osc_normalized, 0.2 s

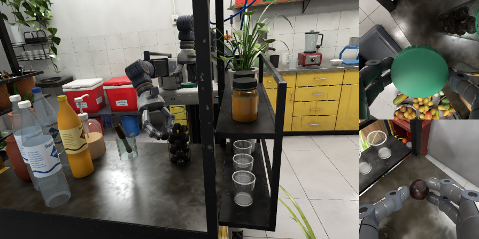R 788 -76 1096, 54 41 -73, 65 -76 6, 21, tips 0 -21 145, 12 18 146, -12 17 146. L 472 -30 1172, 12 -7 -99, 76 -63 14, 68, tips 0 44 145, 12 -41 147, -12 -41 147. Camera 1443 102 1404, -91 -17 -37, -14 99 -9

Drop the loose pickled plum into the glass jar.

[-0.197, 0.031, 0.232, -0.030, 0.074, 0.011, 0.90, 0.000, 0.000, 0.000, 0.000, 0.000, 0.000, 0.000, 0.000, 0.000, 0.000, 0.000, 0.000, 0.000, 0.000, 0.000, 0.16, 0.000, 0.000, 0.000, 0.000, 0.000, 0.000, 0.000, 0.000, 0.000]
